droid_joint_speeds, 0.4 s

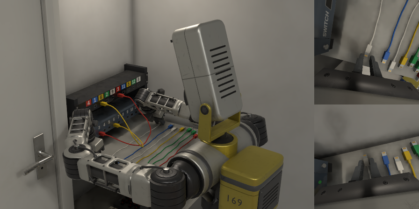R joints 76 27 -61 35 24 -90 86, 622 -474 19, 8 -64 -76, -99 -12 0, 20. L joints 87 8 -84 56 89 -84 -31, 563 5 21, 4 -18 -98, -98 -19 -1, 18. Torso joints 326. Base. Camera -525 983 832, 58 -73 -37, -78 -63 0

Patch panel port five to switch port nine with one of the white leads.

[0.00, -0.01, 0.00, -0.02, 0.00, 0.01, 0.00, 1.00, -0.01, -0.01, 0.00, -0.02, 0.00, 0.00, -0.01, 1.00, 0.000, 0.000, 0.000, 0.000]
